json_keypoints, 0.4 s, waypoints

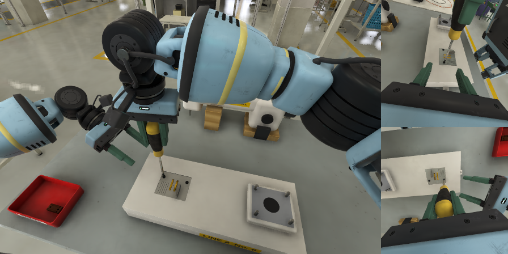R 420 112 229, 0 0 -100, 1 100 0, 29. L 446 182 137, -27 -81 -52, -95 31 1, 59. Base. Head 6 45. Camera 162 8 529, 71 7 -70, 10 -99 0
{"right": {"points": [419.1, 111.7, 349.1, 419.3, 87.7, 229.0, 419.8, 136.6, 229.2]}, "left": {"points": [479.1, 278.9, 200.2, 408.9, 194.5, 137.7, 483.8, 169.8, 136.7]}, "base": [0.0, 0.0, 0.000], "head": [0.100, 0.778]}

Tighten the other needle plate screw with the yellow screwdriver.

{"right": {"points": [419.3, 112.2, 349.9, 424.5, 104.1, 229.9, 414.4, 121.7, 230.0]}, "left": {"points": [479.1, 278.9, 200.1, 408.9, 194.5, 137.7, 483.7, 169.8, 136.7]}}
